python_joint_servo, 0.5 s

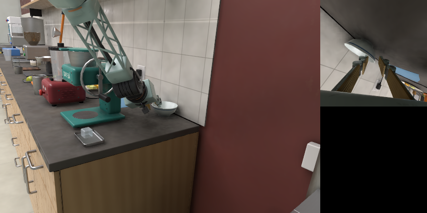R joints -23 69 71 -29 -25 -4, 1155 553 52, 72 53 -45, -69 62 -37, 42. Torso joints 160. Camera 530 -325 372, 58 76 -29, 80 -59 6
arm.servo_j([-0.400, 1.205, 1.242, -0.511, -0.443, -0.067])
arm.gripper.move(0.042)
torso.move(0.160)

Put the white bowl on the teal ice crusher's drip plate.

arm.servo_j([-0.400, 1.206, 1.242, -0.509, -0.445, -0.069])
arm.gripper.move(0.002)
